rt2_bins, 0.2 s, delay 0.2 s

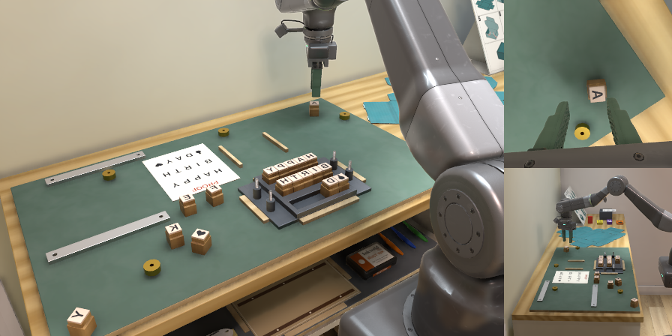R 720 -251 90, -1 0 -100, 83 -55 -1, 42. Base. Camera -143 423 528, 74 -42 -52, -51 -86 -3

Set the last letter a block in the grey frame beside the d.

0 128 128 128 128 128 128 157 128 128 128
